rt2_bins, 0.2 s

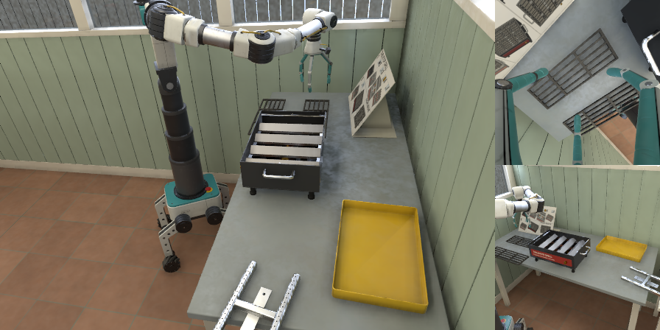R 646 -213 201, 1 0 -100, -99 13 -1, 129, tips 0 -71 200, 61 35 199, -61 35 199. Base. Camera -56 -1720 908, 18 80 -57, 96 -28 -9

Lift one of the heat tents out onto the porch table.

0 102 97 131 128 129 164 100 128 135 128 122 125 128 134 125 128 128 128 128
